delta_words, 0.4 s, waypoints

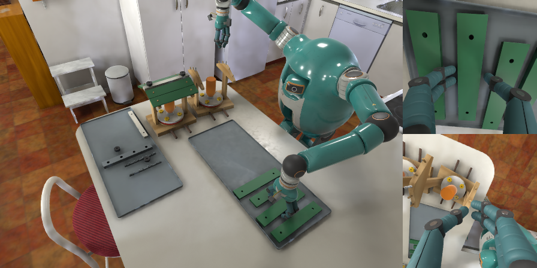R 97 557 1228, 0 100 1, 59 -1 81, 3, tips 0 -11 145, 12 10 147, -12 10 146. L 285 852 502, 0 100 -1, -58 1 81, 51, tips 0 34 146, 12 -34 146, -12 -34 146. Base. Camera 874, 0 69 72, 100 0 0

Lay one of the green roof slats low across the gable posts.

R up 1 near 1 open 1t500500500i500500500m500500500 L right 1 down 4 tipright 1 close 22t500494500i500507500m500506500 B500500500
